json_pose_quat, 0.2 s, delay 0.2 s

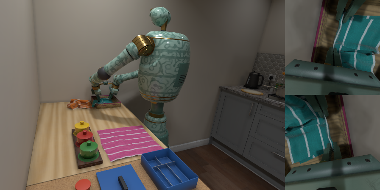R 479 51 35, 36 11 -93, 85 -45 28, 9. L 524 141 32, 12 -35 -93, -88 38 -27, 2. Base. Camera -599 1130 537, 53 -80 -28, -81 -58 10
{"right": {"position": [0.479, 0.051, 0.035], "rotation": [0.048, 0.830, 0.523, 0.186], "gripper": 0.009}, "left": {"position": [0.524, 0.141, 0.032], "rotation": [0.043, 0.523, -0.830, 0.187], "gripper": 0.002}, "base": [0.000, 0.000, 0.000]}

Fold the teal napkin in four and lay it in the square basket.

{"right": {"position": [0.475, 0.052, 0.043], "rotation": [0.047, 0.831, 0.523, 0.184], "gripper": 0.005}, "left": {"position": [0.521, 0.143, 0.039], "rotation": [0.042, 0.523, -0.831, 0.185], "gripper": 0.000}}
